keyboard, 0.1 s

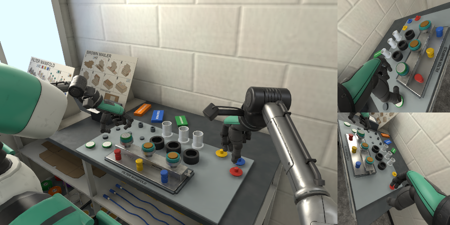R 155 378 507, 0 100 0, -9 0 100, 34, tips 15 22 124, 24 71 126, 6 72 125, -10 40 66, -22 39 60. L -205 466 766, 1 100 -1, -93 0 -37, 30, tips 16 -16 107, 16 -79 108, 7 -43 74, -10 -40 66, -21 -39 59. Base. Camera 564, -1 45 89, 100 2 0

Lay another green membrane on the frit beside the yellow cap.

R> x1 L> a15 f11 w9 q7
